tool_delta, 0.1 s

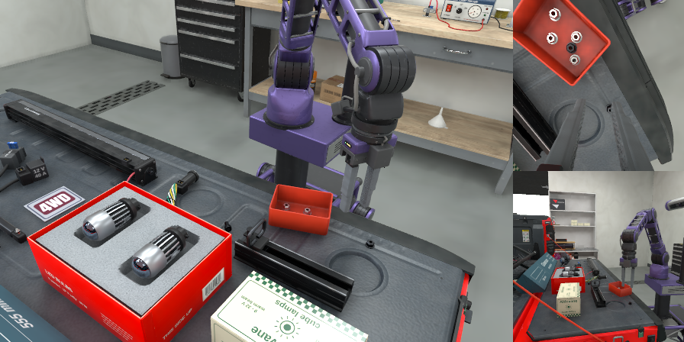R 193 422 544, 0 100 0, 92 0 39, 32. Camera 1376, 2 55 83, 100 -3 0

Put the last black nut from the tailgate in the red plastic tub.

R475519522500500499500
